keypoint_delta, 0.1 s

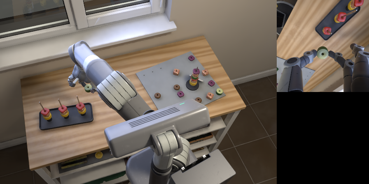R -260 1195 804, -4 100 3, -81 -5 58, 34, tips 0 -31 175, 30 95 176, 0 27 178, -30 94 176. Base. Camera 2266, 0 84 54, 100 0 0

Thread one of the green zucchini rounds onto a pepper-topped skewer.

R459492476487500508512501490t500507498i500500500m500488497r500501500 B500500500
